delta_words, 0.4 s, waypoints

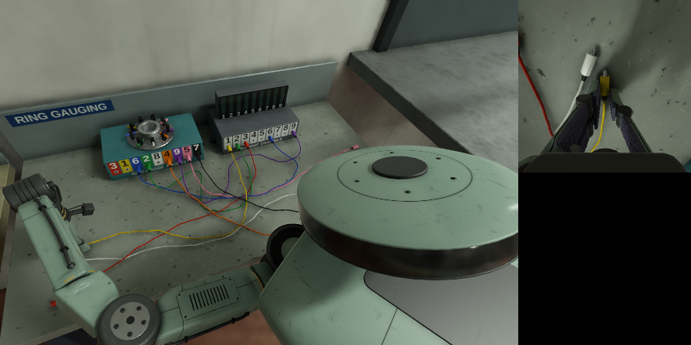R -443 767 352, 0 100 0, -59 0 81, 13. Base. Camera 792, 6 76 65, 100 -8 0

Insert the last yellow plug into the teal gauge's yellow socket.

R right 16 up 49 away 37 cw 21 close 13
